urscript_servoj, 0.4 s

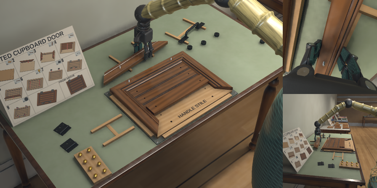R joints 111 10 7 60 -13 -53 97, 962 -312 24, 0 0 -100, 99 -11 0, 58. Torso joints 607. Base. Camera -38 1002 1361, 43 -56 -70, -79 -62 1
servoj([1.9410, 0.1829, 0.1275, 1.0415, -0.2319, -0.9166, 1.6957])
rq_move(124)
set_torso([0.607])
set_base([0.000, 0.000, 0.0000])

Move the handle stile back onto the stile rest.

servoj([1.9385, 0.1842, 0.1287, 1.0376, -0.2307, -0.9198, 1.6929])
rq_move(93)
set_base([0.000, 0.000, -0.0004])
